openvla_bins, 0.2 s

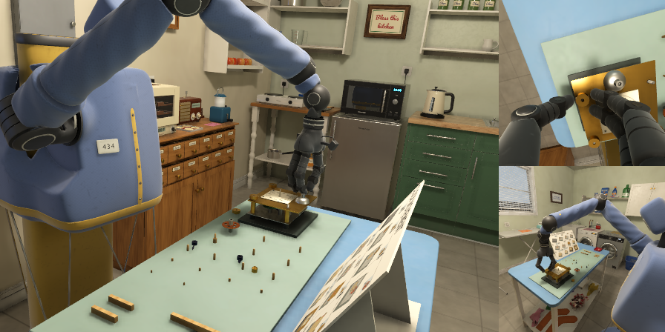R 168 61 1206, -9 96 26, -70 13 -70, 27, tips 0 -25 177, 15 24 178, -15 24 178. Base. Camera 472, 8 -96 -26

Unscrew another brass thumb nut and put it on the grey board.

128 128 128 122 203 149 45 128 128 128 128 128 128 128 128 128 128 128 128
